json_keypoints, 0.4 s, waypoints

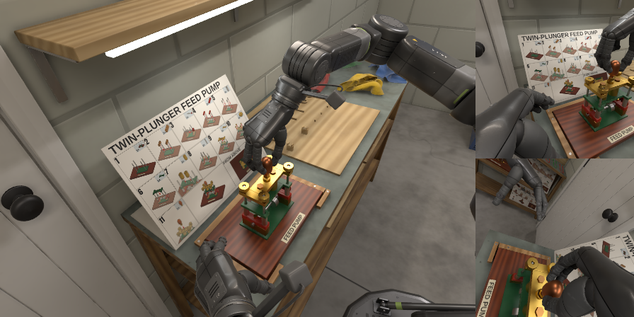R 521 -78 197, 0 0 -100, 68 73 0, 20, tips 15 29 125, 24 63 125, 7 65 125, -10 43 56, -22 42 51. L 519 139 152, -13 -60 -79, -89 43 -18, 96, tips 15 12 123, 21 -106 124, 4 -106 125, -13 -107 122, -28 -104 102. Base. Camera 426 362 610, 26 -71 -65, -96 -28 -8
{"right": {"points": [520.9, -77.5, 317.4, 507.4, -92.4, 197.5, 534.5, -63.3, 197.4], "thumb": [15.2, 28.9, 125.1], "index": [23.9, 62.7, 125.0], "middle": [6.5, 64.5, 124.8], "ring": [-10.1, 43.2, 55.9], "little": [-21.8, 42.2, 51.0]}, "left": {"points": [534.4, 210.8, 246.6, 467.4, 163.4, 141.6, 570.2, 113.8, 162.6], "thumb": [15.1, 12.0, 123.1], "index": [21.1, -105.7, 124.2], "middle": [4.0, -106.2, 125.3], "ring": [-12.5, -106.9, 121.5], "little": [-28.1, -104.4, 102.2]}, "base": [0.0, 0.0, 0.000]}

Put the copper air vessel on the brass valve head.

{"right": {"points": [522.0, -77.3, 316.2, 509.3, -76.7, 196.2, 534.0, -77.9, 196.1], "thumb": [15.5, 41.0, 122.2], "index": [23.5, 59.7, 124.2], "middle": [6.2, 58.0, 122.3], "ring": [-10.4, 42.7, 56.1], "little": [-21.2, 41.3, 51.2]}, "left": {"points": [534.9, 211.0, 246.5, 467.9, 163.6, 141.4, 570.7, 114.0, 162.4]}, "base": [0.0, -0.1, 0.000]}
